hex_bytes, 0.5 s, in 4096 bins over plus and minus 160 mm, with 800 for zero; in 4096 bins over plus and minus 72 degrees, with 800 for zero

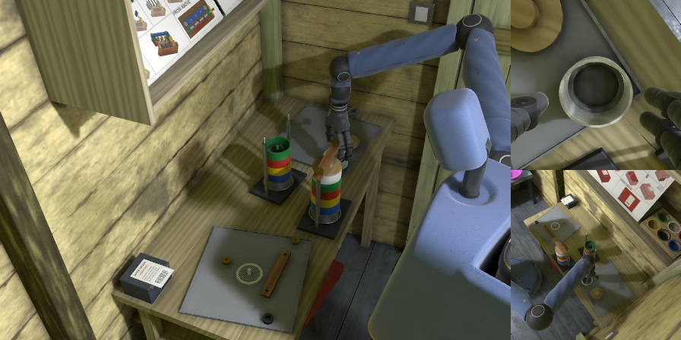R 243 1340 1684, 0 100 0, 30 0 -95, 104, tips 0 -64 177, 15 62 178, -15 62 178. Base. Camera 1432, -3 65 76, 100 5 0

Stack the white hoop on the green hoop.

7FE804886800800800500800800800800800800800800800800800800
